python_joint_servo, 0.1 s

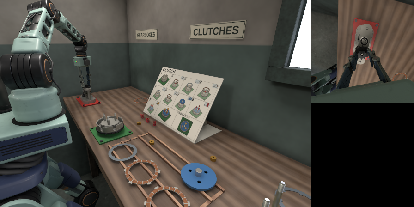R joints -74 52 -19 64 16 67 119, 301 573 138, 0 0 -100, 89 45 0, 37. Torso joints 354. Base. Camera 64 -641 417, 52 78 -35, 83 -56 0
arm.servo_j([-1.300, 0.906, -0.326, 1.110, 0.274, 1.163, 2.083])
arm.gripper.move(0.037)
torso.move(0.354)
base.move(0.000, 0.000, 0.000)

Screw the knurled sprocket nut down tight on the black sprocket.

arm.servo_j([-1.249, 0.894, -0.231, 1.111, 0.195, 1.153, 1.686])
